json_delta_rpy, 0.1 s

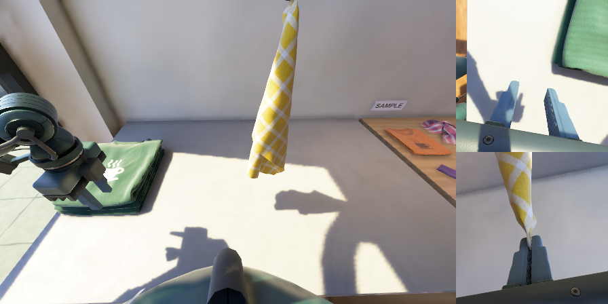R 509 -109 1351, 74 7 -67, -10 100 0, 2. L 347 292 998, 5 0 -100, 100 0 5, 34. Base. Head 0 41. Camera 113 0 1339, 75 0 -66, 0 -100 0

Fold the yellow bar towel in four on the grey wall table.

{"right": {"grip": 0.03}}
